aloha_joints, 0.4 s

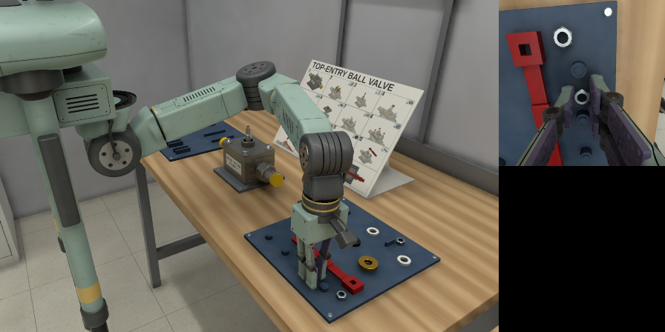R joints 6 106 89 106 74 87 -17, 468 -416 21, 0 0 -100, -100 8 0, 16. Torso joints 587. Base. Camera 73 -834 534, 46 76 -46, 85 -52 0
[0.096, 1.851, 1.550, 1.852, 1.299, 1.514, -0.297, 0.14, 0.587, 0.000, 0.000, 0.000]

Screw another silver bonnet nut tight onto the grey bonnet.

[0.067, 1.887, 1.516, 1.853, 1.254, 1.536, -0.370, 0.11, 0.587, 0.000, 0.000, 0.000]
